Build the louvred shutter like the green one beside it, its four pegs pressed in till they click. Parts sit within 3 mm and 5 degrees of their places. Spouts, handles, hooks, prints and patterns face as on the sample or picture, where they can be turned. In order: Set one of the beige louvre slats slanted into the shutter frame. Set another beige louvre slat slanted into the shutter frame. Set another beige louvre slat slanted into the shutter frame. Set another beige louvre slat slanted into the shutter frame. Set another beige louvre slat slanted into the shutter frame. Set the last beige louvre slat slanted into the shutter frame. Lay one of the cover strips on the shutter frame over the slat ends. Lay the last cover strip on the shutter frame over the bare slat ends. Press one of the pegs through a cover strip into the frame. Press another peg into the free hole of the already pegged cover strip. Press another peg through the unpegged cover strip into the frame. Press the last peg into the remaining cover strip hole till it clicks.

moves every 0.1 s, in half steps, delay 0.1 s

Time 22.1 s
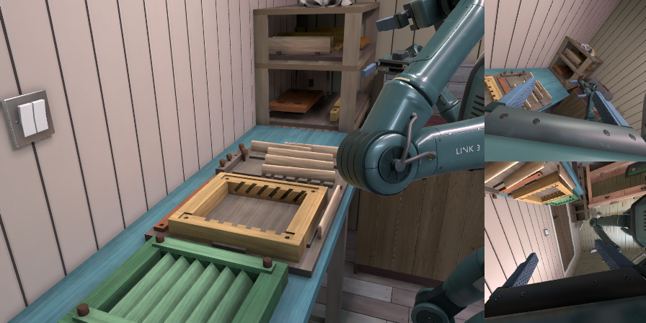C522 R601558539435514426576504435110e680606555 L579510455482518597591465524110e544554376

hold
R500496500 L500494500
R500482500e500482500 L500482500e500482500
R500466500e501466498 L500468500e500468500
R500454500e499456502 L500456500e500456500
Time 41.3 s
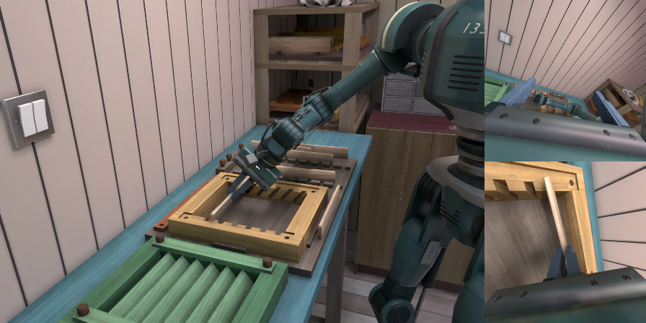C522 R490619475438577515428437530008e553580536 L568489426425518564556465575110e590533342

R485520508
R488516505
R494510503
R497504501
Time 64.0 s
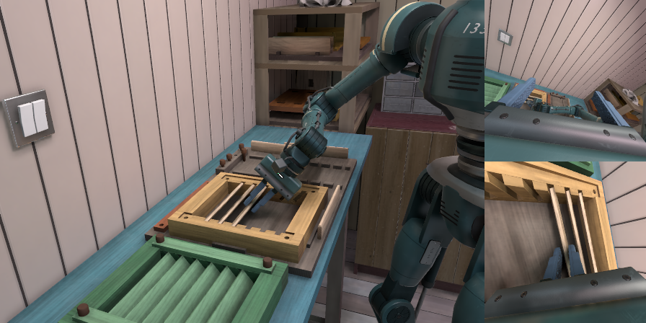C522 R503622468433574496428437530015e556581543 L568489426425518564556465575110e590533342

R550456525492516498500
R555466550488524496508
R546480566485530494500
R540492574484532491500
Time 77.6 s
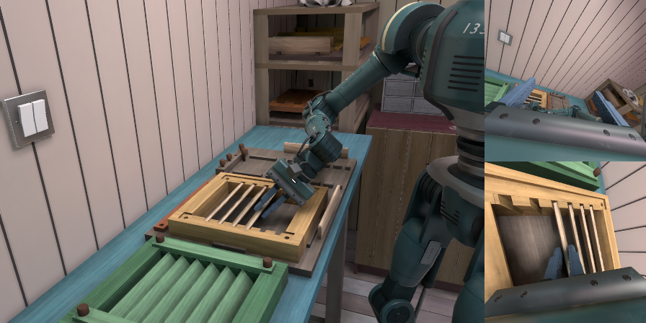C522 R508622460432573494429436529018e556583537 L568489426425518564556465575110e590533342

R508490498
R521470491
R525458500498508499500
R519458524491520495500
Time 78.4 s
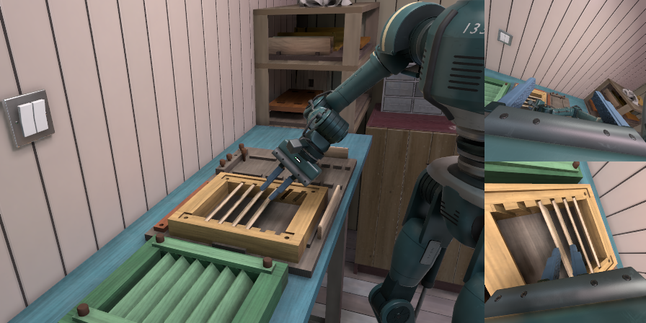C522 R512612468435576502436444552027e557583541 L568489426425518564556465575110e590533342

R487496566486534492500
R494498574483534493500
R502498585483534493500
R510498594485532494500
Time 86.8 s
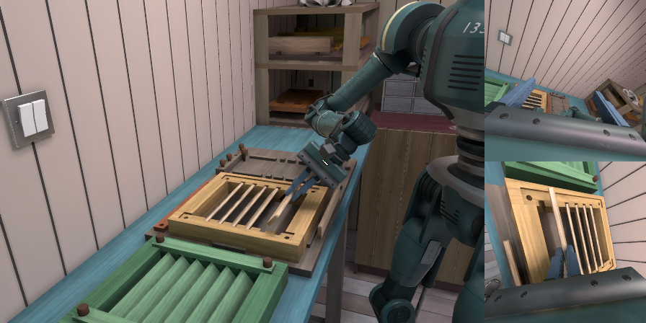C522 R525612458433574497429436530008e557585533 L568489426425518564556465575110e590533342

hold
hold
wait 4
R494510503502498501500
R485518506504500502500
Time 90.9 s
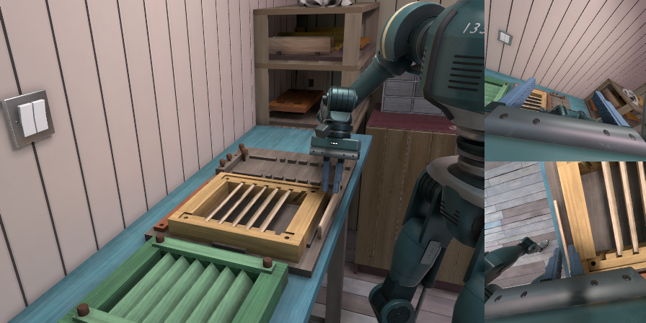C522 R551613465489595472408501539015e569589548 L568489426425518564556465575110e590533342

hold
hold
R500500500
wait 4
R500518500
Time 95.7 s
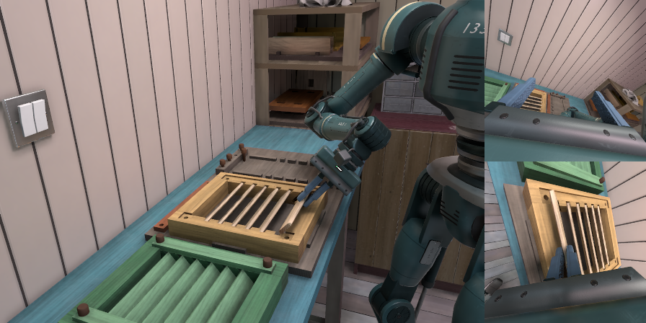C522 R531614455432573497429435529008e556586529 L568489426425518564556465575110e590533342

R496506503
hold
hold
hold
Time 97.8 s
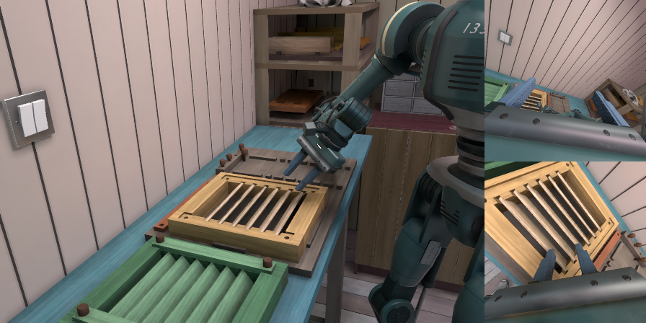C522 R527608475441580512453454575040e563589540 L568489426425518564556465575110e590533342

R479506548485532494500
R479506548485532494500
R479508548484532496500
R479508548484532496500
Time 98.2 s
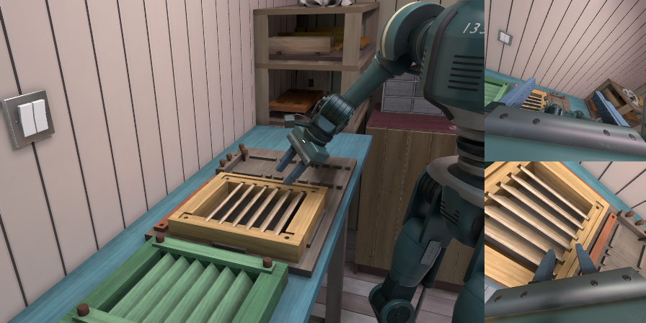C522 R523610485447584516472465589040e568590545 L568489426425518564556465575110e590533342

R480506546485532494500
R480506549485532494500
R480506549484532496500e513496523
R480506546484532496500
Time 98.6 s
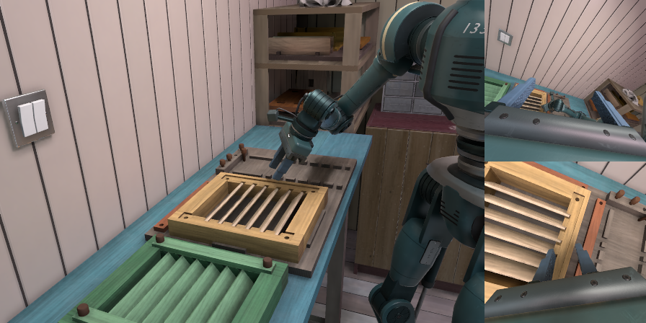C522 R518611496455587518494477597040e571590550 L568489426425518564556465575110e590533342

R480506546485530494500
R481506544485530494500
R480508546485532494500
R481512544484532496500
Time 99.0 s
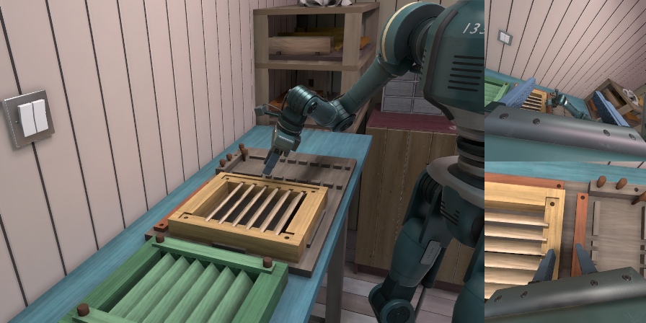C522 R514612504462591517514487598040e573590552 L568489426425518564556465575110e590533342

R482516542486530497500
R484522534488524496500
R487526525492516498500
R494526515495510497500
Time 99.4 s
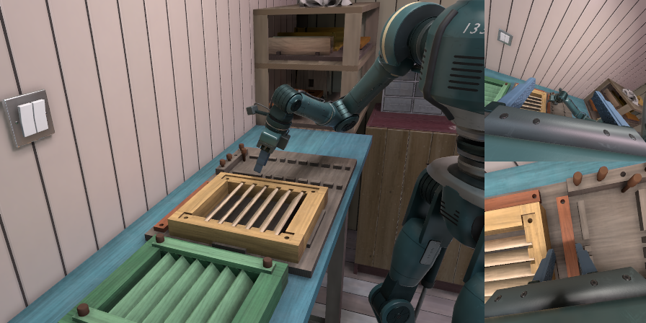C522 R510617514469594515536497593040e577591554 L568489426425518564556465575110e590533342

R497518505
R500510500
hold
hold
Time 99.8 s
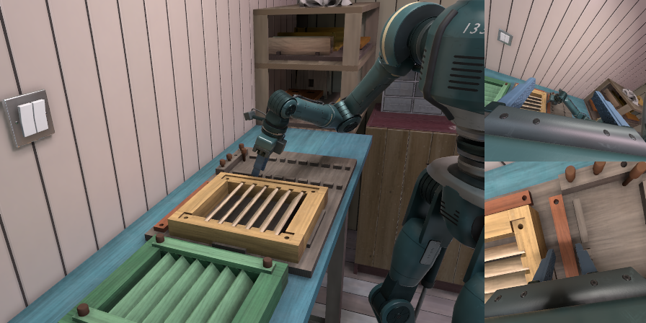C522 R509620515470594514539498592040e578591554 L568489426425518564556465575110e590533342

hold
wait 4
R498514499
R498528499
R500530500
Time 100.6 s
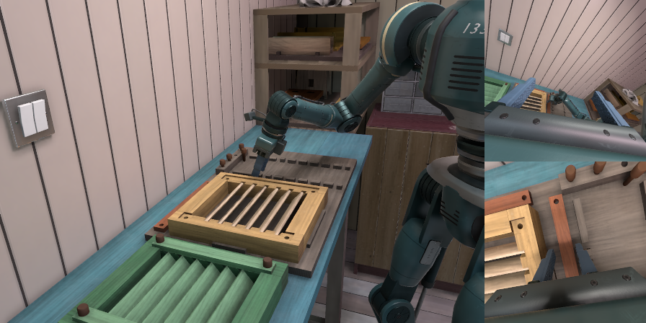C522 R509621515470594514539498592040e578591554 L568489426425518564556465575110e590533342

R500522500
R500516500
R500510500
hold
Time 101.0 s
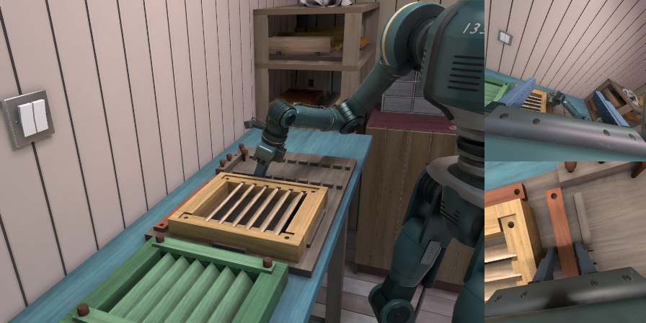C522 R509627515470594514539498592040e580592554 L568489426425518564556465575110e590533342

hold
R500500500500500500482
hold
hold
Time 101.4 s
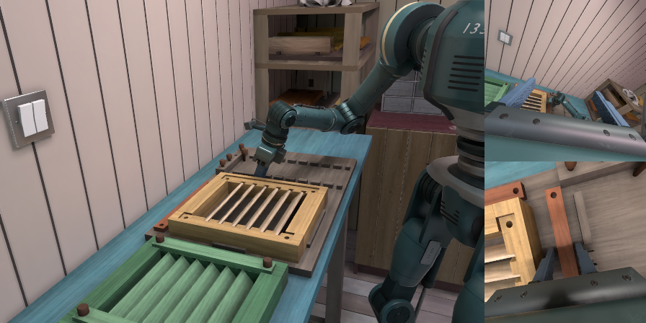C522 R509627515470594514539498592035e580592554 L568489426425518564556465575110e590533342

hold
R500496500
R500476500
R499452497
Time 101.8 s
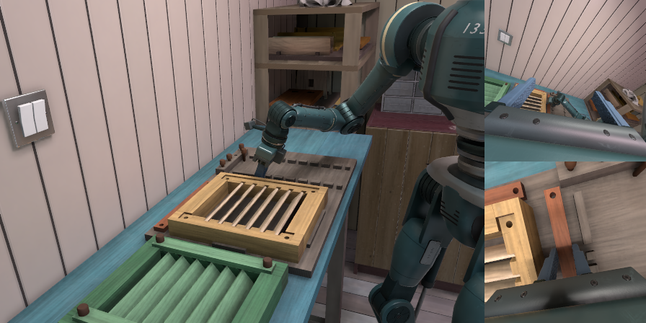C522 R509627515470594514539498592028e580592554 L568489426425518564556465575110e590533342

R494434481
R488430459
R480452432
R475478411
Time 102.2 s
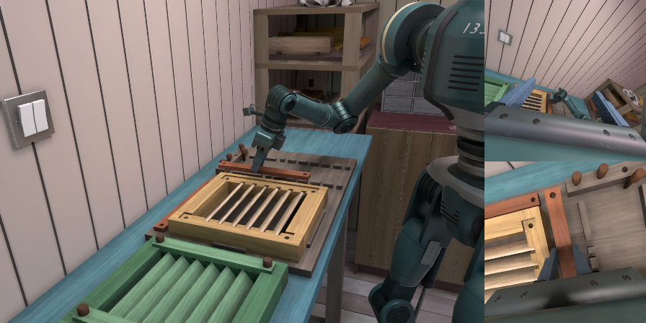C522 R507612509470594514539498592028e570591546 L568489426425518564556465575110e590533342

R472490401
R470492400e453490422
R470494400499500502500
R472494401
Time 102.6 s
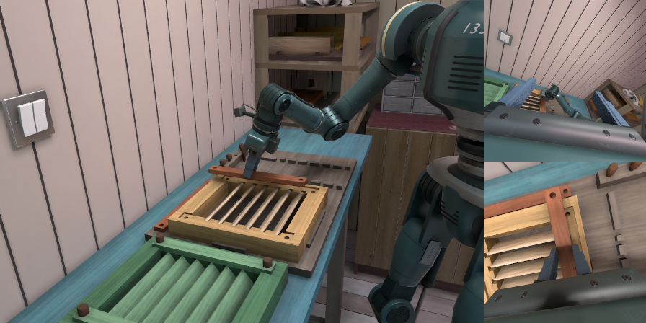C522 R502611490470594515539498592028e562590533 L568489426425518564556465575110e590533342

R475494400
R473494399
R472494401
R473496403
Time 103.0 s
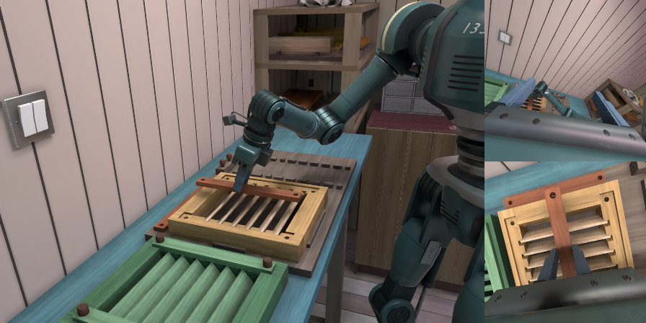C522 R495609465470594515540498592028e553584509 L568489426425518564556465575110e590533342

R474498406
R475502416
R483514439
R491526463
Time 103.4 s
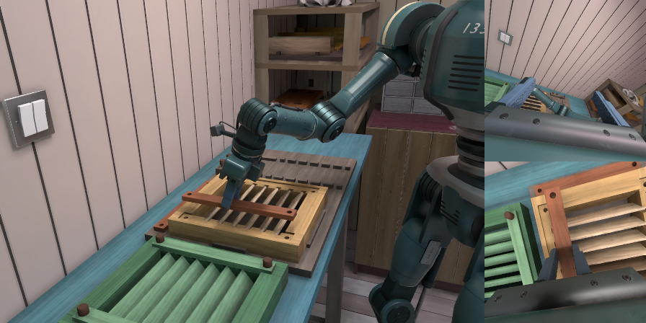C522 R489609448470594515540498592028e551577496 L568489426425518564556465575110e590533342

R493524483
R498514495
hold
hold
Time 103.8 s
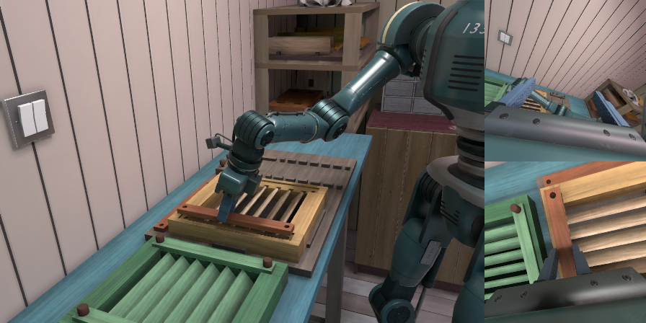C522 R488614443470594515540499592028e551575491 L568489426425518564556465575110e590533342

hold
hold
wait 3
R498508499
R499514497501498498500
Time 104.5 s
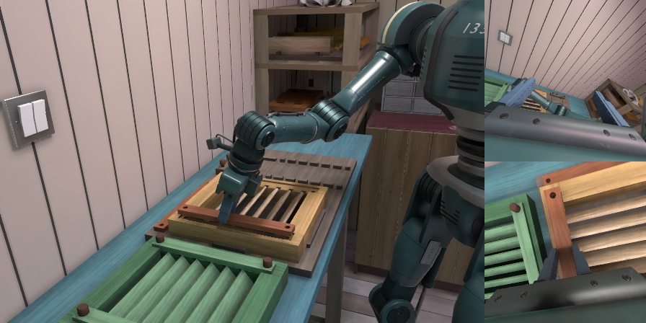C522 R488614443470594515540499592028e551575491 L568489426425518564556465575110e590533342

R501514498
R501512498
R501508503
R502506505
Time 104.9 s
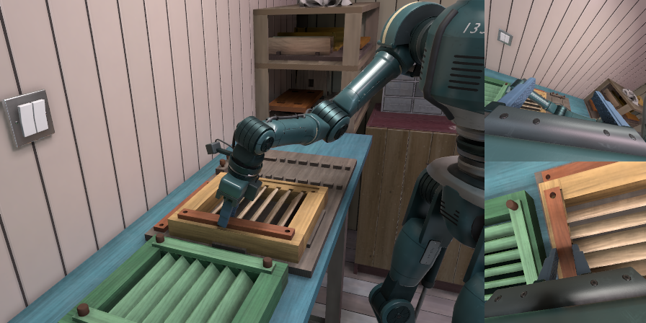C522 R488616442470594514539498592028e552575491 L568489426425518564556465575110e590533342

R499508506
R496508507
R495508504
R495508502
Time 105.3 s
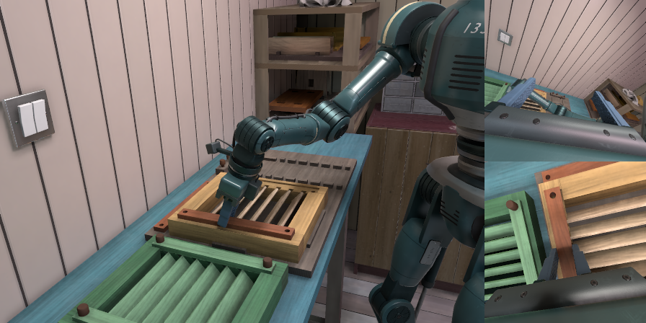C522 R488616443470594514539499592028e552575491 L568489426425517564556465575110e590533342

R498508499
R502508501
hold
hold
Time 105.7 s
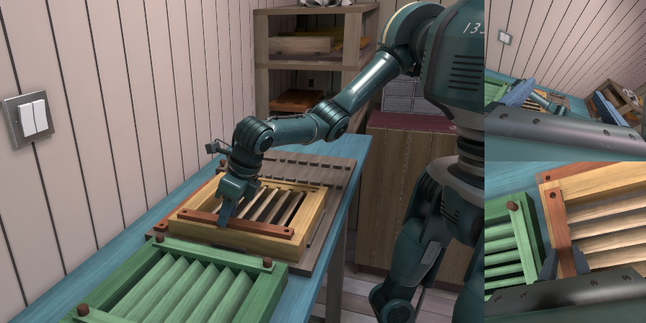C522 R487616443470594514539499592028e552575491 L568489426425518564556465575110e590533342

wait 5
R502508505
R501508507503502499500
R498510504
R498510499
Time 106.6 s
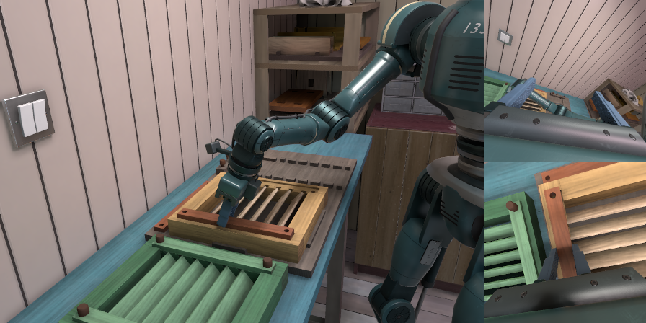C522 R488616443470594515539498592028e552575491 L568489426425517564556465575110e590533342

R501510498501500498500
R505510496
R507512499499500497500
R507512504
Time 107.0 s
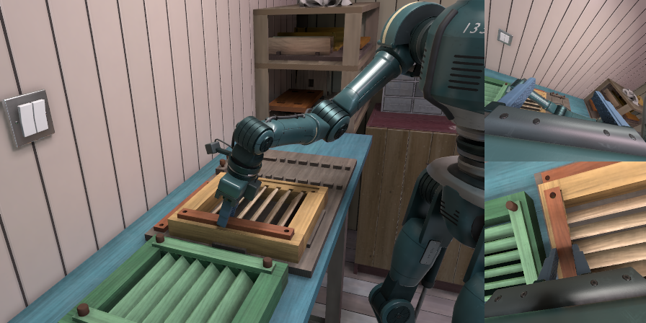C522 R488616442470594515539498592028e552575490 L568489426425518564556465575110e590533342

R503512506
R500512504
hold
hold
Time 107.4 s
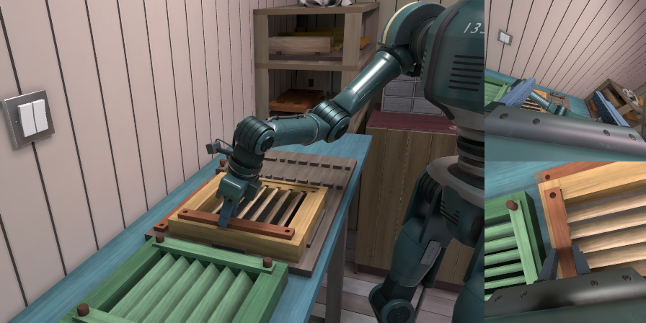C522 R488616442470594514539498592028e552575491 L568489426425517564556465575110e590533342

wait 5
R500510500501502498500
R504508497
R505510503
R507510508501500498500
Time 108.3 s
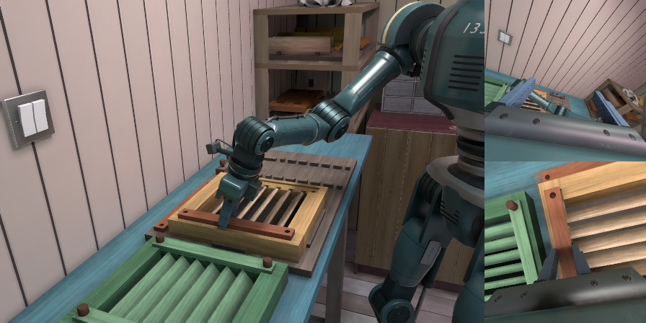C522 R488616442470594515540498592028e552575491 L568489426425518564556465575110e590533342

R501510512502500501500
R493510510
R488506505
R490504497
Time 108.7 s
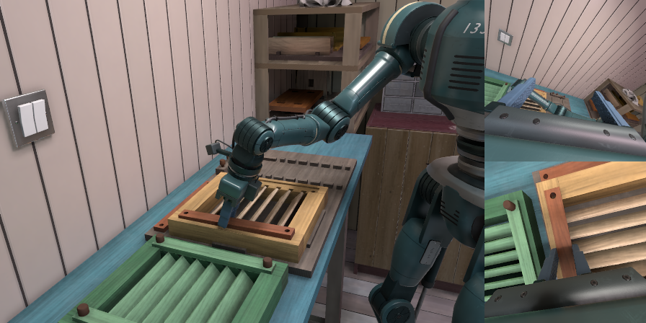C522 R488617443470594515540498592028e552576491 L568489426425518564556465575110e590533342

R497502496
R500502500
R502502501
hold
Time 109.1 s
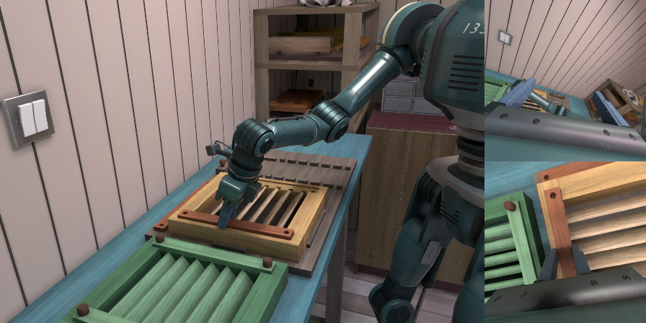C522 R488617443470594515540498592028e552576491 L568489426425518564556465575110e590533342

hold
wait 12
R502502501501500498510
R502502501501500498506
hold
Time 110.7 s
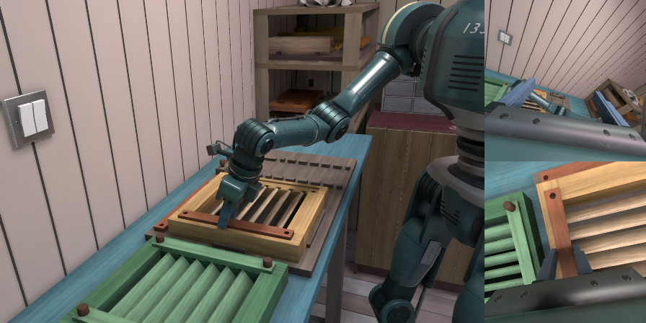C522 R488617443470594516540498592038e552576491 L568489426425518564556465575110e590533342

hold
R499500497
R498482499500498500500e492492507
R495462504499494502500
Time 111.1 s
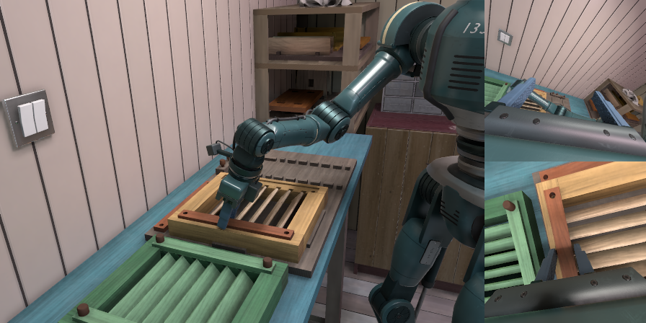C522 R488616443470594516539497592034e551575491 L568489426425518564556465575110e590533342

R486456517497484501500
R482468533497472501500
R478482540495466502500
R477496542495464502500
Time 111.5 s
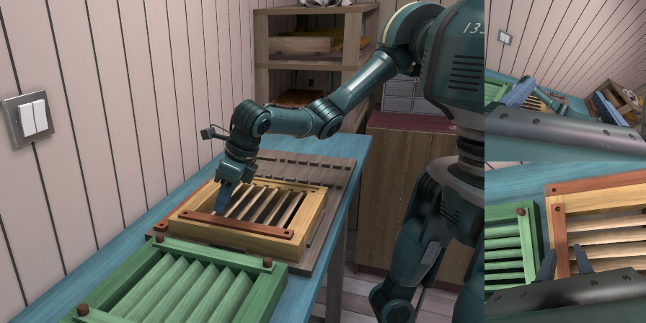C522 R485609448467594509525500597034e549575497 L568489426425518564556465575110e590533342

R477500542495464502500
R478504540495466502500
R478504540495466502500
R481506540496464500500
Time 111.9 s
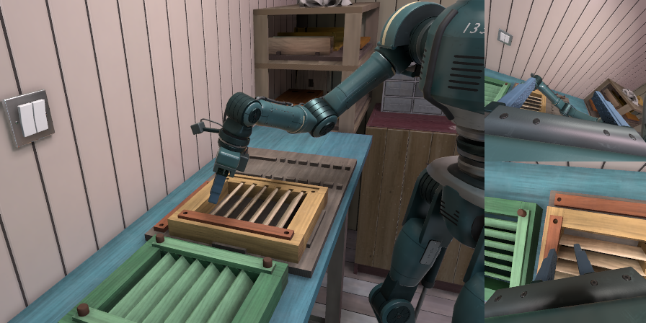C522 R480610458466594493495505600034e548578513 L568489426425518564556465575110e590533342

R481506540496464500500
R480504541495466502500
R482504542496464503500
R482504542496464503500
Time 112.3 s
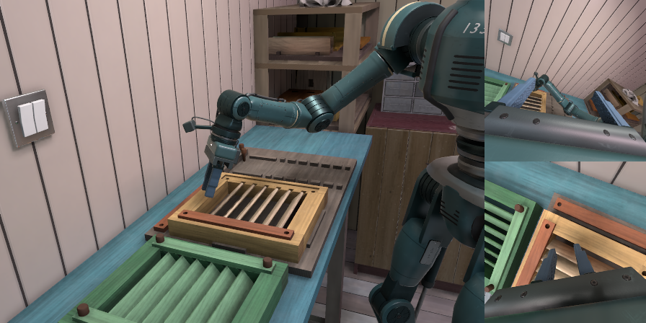C522 R476611467469593481467509594034e548578523 L568489426425518564556465575110e590533342

R483506541495466502500
R483506541496466500500
R483504541496464500500
R483504541495464502500
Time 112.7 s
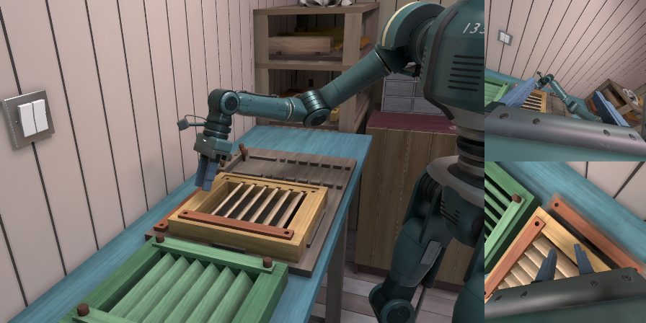C522 R472612475474592471447512584034e548577529 L568489426425518564556465575110e590533342

R482504542495464502500
R483504543496464503500
R484506542496464503500
R484508542497464501500
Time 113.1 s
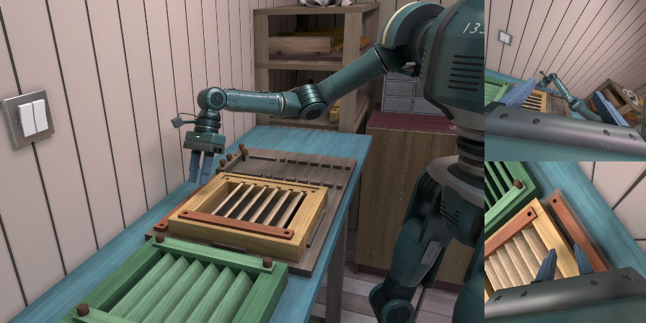C522 R468613485484590460423515563034e546572534 L568489426425518564556465575110e590533342

R485512540496466500500
R486516538496468500500
R491524529497474501500
R494528519499482502500
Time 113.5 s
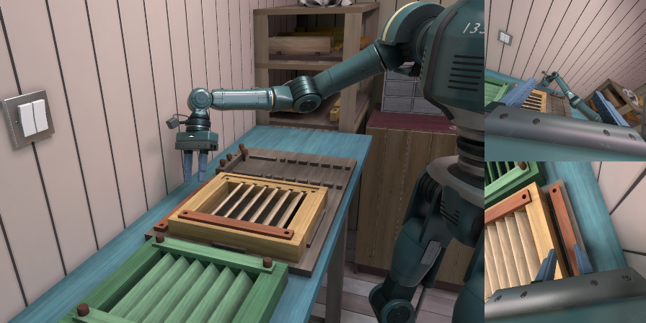C522 R465616493494588454411517543034e542566532 L568489426425518564556465575110e590533342

R497524510
R498514504
R499508502
hold
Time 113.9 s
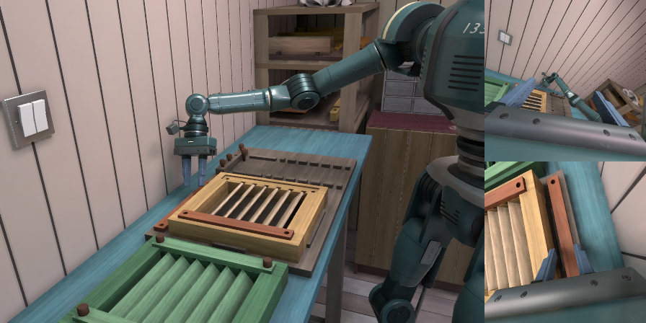C522 R465620495496588453410516540034e541565530 L568489426425518564556465575110e590533342

hold
R500500500500498500500
R500500500
R501500498500500500500
R500500500
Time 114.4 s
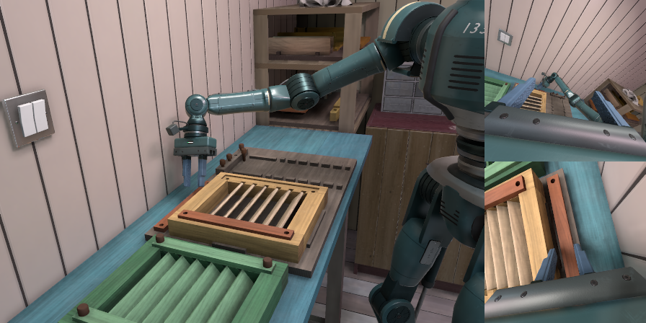C522 R465620495496588453409516539034e541565530 L568489426425518564556465575110e590533342

hold
hold
hold
R500514500
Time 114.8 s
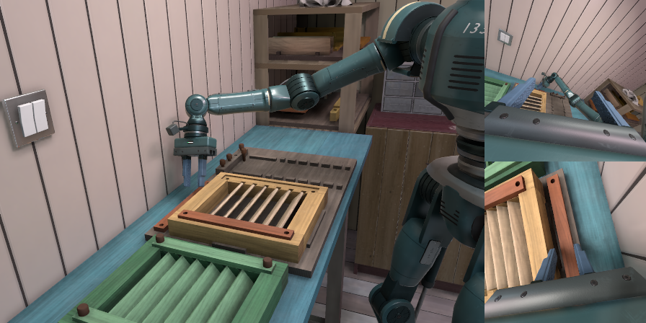C522 R465620495496588453409516539034e541565530 L568489426425518564556465575110e590533342

R500526500
R501522498
R499512497
hold
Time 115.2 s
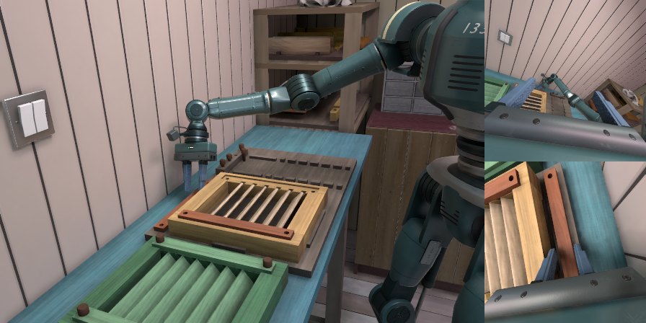C522 R465624495496588453409516539034e541565528 L568489426425518564556465575110e590533342

hold
R499500502
hold
R500500500
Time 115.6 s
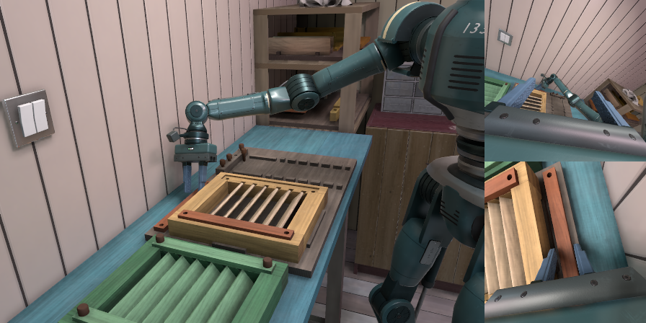C522 R464624495496588453409516539034e540565528 L568489426425518564556465575110e590533342

hold
R500506500
R502510501
R500508500
R500506500
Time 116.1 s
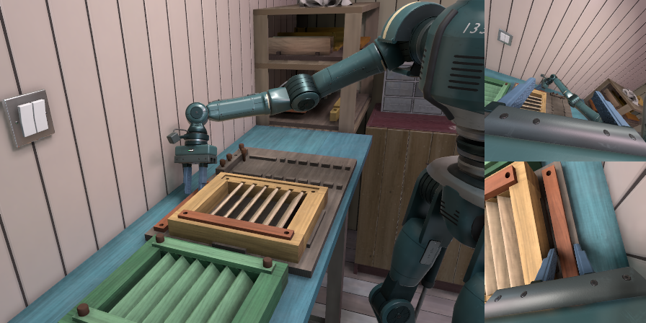C522 R465626495496588453409516539034e540565528 L568489426425518564556465575110e590533342

R496504500503500511500
R494502503509500521500
R497504505510500519500
R497504501506500515500
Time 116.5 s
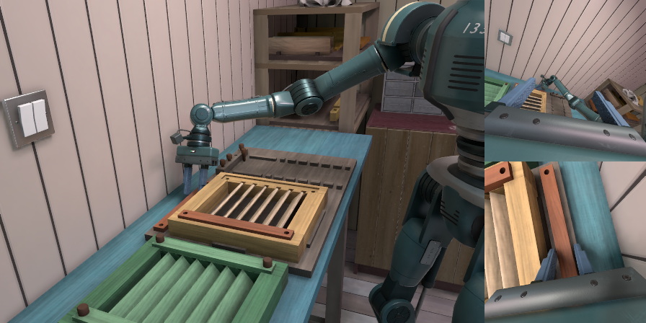C522 R464626495487589457408506539034e543569531 L568489426425518564556465575110e590533342

hold
hold
R500500500
R500500500500500500487
hold
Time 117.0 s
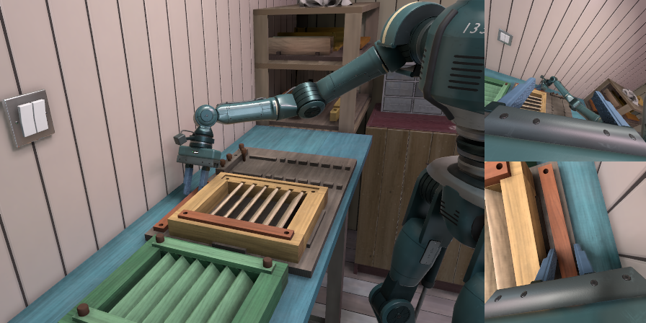C522 R464627495483590459408501539034e546572533 L568489426425518564556465575110e590533342

hold
hold
R500488500
R500464500
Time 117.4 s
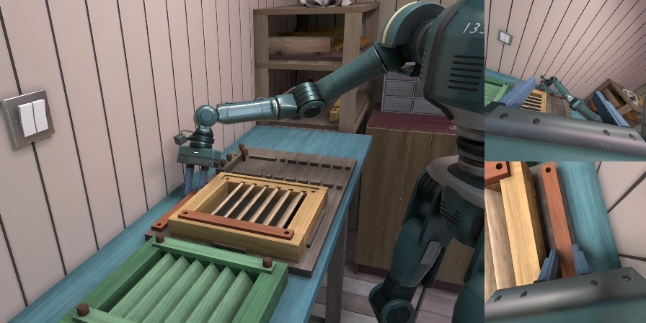C522 R464627495483590459408501539028e546572534 L568489426425518564556465575110e590533342

R500436500500500500504
R500412500
R512412499502508496500e499480531
R532434499506522494500e507498533
